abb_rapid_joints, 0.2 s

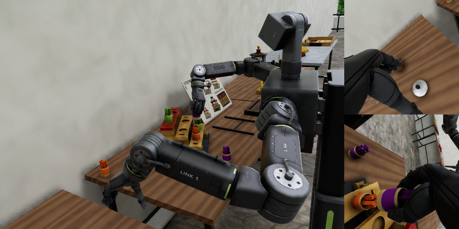R joints 93 57 -91 98 131 -73 -102, 478 -172 224, 27 24 -93, -65 76 0, 34, tips 12 14 105, 18 61 105, 3 60 105, -10 53 102, -23 56 92. L joints 121 106 -104 101 88 -71 -4, 401 550 250, 0 0 -100, -100 0 0, 81, tips 13 10 103, 18 -89 104, 3 -90 105, -11 -90 102, -24 -88 86. Torso joints 735. Base. Camera -9 1044 728, 43 -83 -36, -90 -42 -9
T_ROB_R: MoveAbsJ [93.4,56.9,-91.4,98.3,130.9,-73.5,-102.1], vmax, fine, tool0;
T_ROB_R: g_MoveTo 33.8;
T_ROB_R: Set_thumb [12.1,14.2,104.7];
T_ROB_R: Set_index [18.2,61.0,105.3];
T_ROB_R: Set_middle [3.0,60.2,105.0];
T_ROB_R: Set_ring [-10.2,53.4,101.8];
T_ROB_R: Set_little [-23.5,55.9,91.7];
T_ROB_L: MoveAbsJ [121.4,105.6,-103.6,101.4,87.5,-71.1,-4.0], vmax, fine, tool0;
T_ROB_L: g_MoveTo 80.6;
T_ROB_L: Set_thumb [12.7,10.3,103.3];
T_ROB_L: Set_index [17.7,-89.0,104.2];
T_ROB_L: Set_middle [3.3,-89.5,105.2];
T_ROB_L: Set_ring [-10.5,-90.1,102.1];
T_ROB_L: Set_little [-23.6,-87.9,85.7];
Set_torso [735.2];
Set_base [0.0,0.0,0.0];

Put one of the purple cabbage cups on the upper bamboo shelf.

T_ROB_R: MoveAbsJ [91.0,48.2,-90.8,86.9,129.5,-71.2,-102.1], vmax, fine, tool0;
T_ROB_R: g_MoveTo 18.8;
T_ROB_R: Set_thumb [13.6,28.6,101.7];
T_ROB_R: Set_index [17.7,51.8,103.4];
T_ROB_R: Set_middle [3.3,54.7,103.4];
T_ROB_R: Set_little [-23.3,56.6,91.7];
T_ROB_L: MoveAbsJ [121.4,105.6,-103.6,101.4,87.6,-71.1,-4.0], vmax, fine, tool0;
